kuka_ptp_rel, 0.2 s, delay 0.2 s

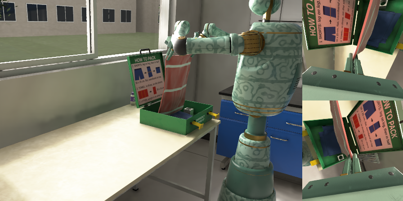R joints 76 43 -61 107 98 -98 0, 527 -158 454, 46 27 -85, 89 -9 45, 3. L joints 84 27 -70 95 99 -114 4, 551 110 456, 45 -4 -89, -89 8 -46, 3. Torso joints 524. Base. Camera -403 1665 684, 55 -79 -27, -82 -57 3

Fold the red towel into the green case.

R: PTP_REL {A1 -0.42, A2 0.31, A3 -0.23, A4 0.70, A5 0.02, A6 0.09, A7 -0.01}
R: GRIP(0.1)
L: PTP_REL {A1 -0.28, A2 0.52, A3 -0.40, A4 1.22, A5 0.09, A6 -0.06, A7 1.20}
L: GRIP(0.0)
